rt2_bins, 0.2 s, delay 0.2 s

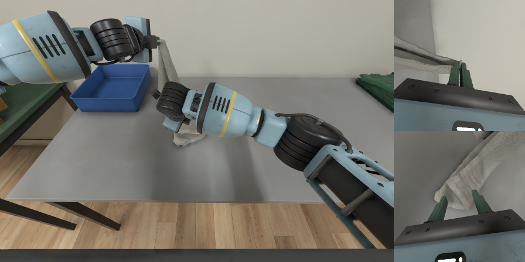R 601 62 105, 51 2 -86, 78 -44 45, 59. L 770 142 329, 92 -25 -30, 29 -8 95, 5. Base. Head 0 49. Camera 189 0 517, 66 0 -75, 0 -100 0

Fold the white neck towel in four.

0 130 127 126 142 140 115 126 128 128 128 128 128 128 255 128 128 128 128 128
